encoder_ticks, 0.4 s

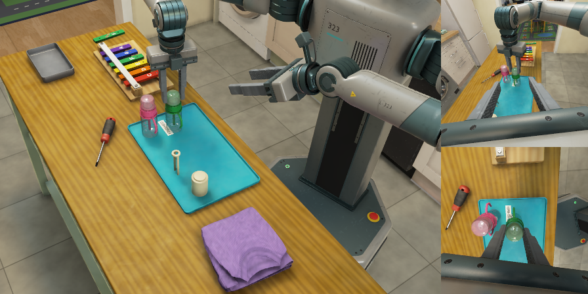R joints 90 72 -81 132 95 -96 0, 430 -362 132, 1 0 -100, -87 49 -1, 41. L joints 107 32 -93 129 96 -26 10, 430 -119 309, -1 -87 -50, -100 1 0, 68. Torso joints 566. Camera 1188 387 1002, -56 -42 -71, -63 77 4
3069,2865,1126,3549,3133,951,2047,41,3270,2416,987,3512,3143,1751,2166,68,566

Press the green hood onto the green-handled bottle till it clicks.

3063,2867,1122,3549,3129,957,2045,31,3271,2415,990,3509,3151,1748,2161,68,564
